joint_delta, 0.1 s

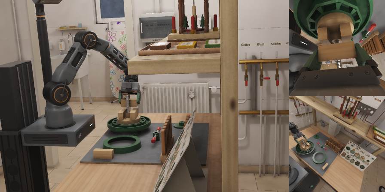R joints -47 31 102 -24 77 -32, 376 227 169, -1 -59 -80, 100 1 -1, 89. Torso joints 585. Base. Camera 875 -1728 657, -20 95 -22, 98 19 -6

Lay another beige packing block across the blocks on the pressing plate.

R499505497499501501489 B500500500
